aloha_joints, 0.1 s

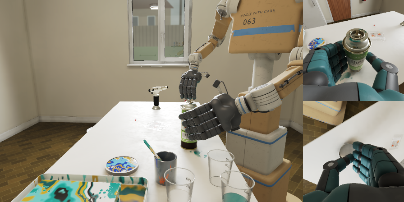R joints -51 43 126 40 -45 -11, 172 -383 90, 38 14 -91, 88 26 41, 0, tips 0 -9 178, 43 8 182, 14 8 182, -14 8 182, -43 8 182. L joints 29 5 48 73 -60 -2, 621 12 103, 33 -82 -47, -93 -37 0, 59, tips 0 52 180, 43 -32 183, 14 -33 183, -14 -32 183, -43 -32 183. Torso joints 643. Camera 1227 492 365, -62 -75 -22, -77 64 -1
[0.507, 0.080, 0.829, 1.266, -1.052, -0.036, 0.38, 0.000, 0.052, 0.180, 0.043, -0.032, 0.183, 0.014, -0.033, 0.183, -0.014, -0.032, 0.183, -0.043, -0.032, 0.183, -0.895, 0.743, 2.202, 0.704, -0.789, -0.187, 0.00, 0.000, -0.009, 0.178, 0.043, 0.008, 0.182, 0.014, 0.008, 0.182, -0.014, 0.008, 0.182, -0.043, 0.008, 0.182, 0.643]

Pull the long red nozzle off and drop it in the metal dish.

[0.505, 0.080, 0.828, 1.268, -1.050, -0.041, 0.28, 0.000, 0.036, 0.178, 0.043, -0.025, 0.181, 0.014, -0.025, 0.181, -0.014, -0.025, 0.181, -0.043, -0.025, 0.181, -0.890, 0.730, 2.196, 0.702, -0.794, -0.198, 0.00, 0.000, 0.009, 0.169, 0.043, -0.001, 0.178, 0.014, -0.001, 0.178, -0.014, -0.005, 0.175, -0.043, -0.001, 0.178, 0.643]
